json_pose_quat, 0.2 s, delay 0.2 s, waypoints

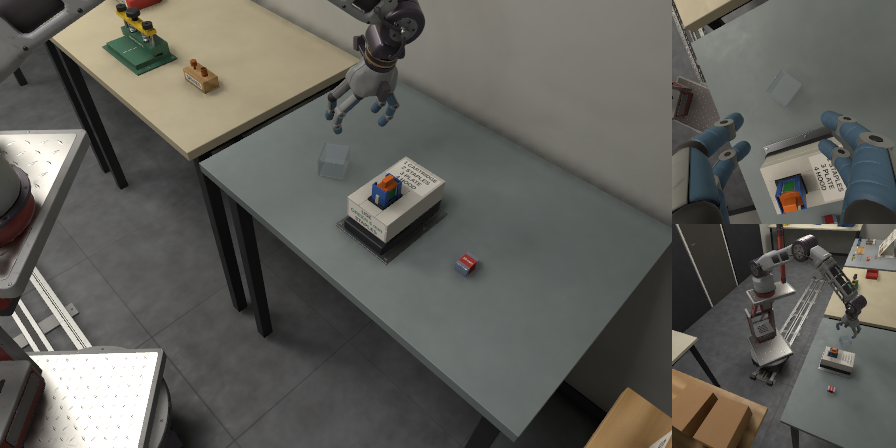R 753 310 196, -21 20 -96, 92 38 -13, 86, tips 19 -53 147, 18 50 147, -18 50 147, -18 -49 147. Base. Camera 682 -541 829, 2 66 -75, 100 -3 0
{"arm": {"position": [0.753, 0.310, 0.196], "rotation": [0.145, -0.555, -0.819, -0.022], "gripper": 0.086, "thumb": [0.019, -0.053, 0.147], "index": [0.018, 0.050, 0.147], "middle": [-0.018, 0.050, 0.147], "ring": [-0.018, -0.049, 0.147]}, "base": [0.000, 0.000, 0.000]}

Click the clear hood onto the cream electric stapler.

{"arm": {"position": [0.735, 0.360, 0.147], "rotation": [0.202, -0.271, -0.941, -0.027], "gripper": 0.093, "thumb": [0.018, -0.054, 0.147], "index": [0.018, 0.054, 0.147], "middle": [-0.018, 0.053, 0.147], "ring": [-0.018, -0.053, 0.146]}}
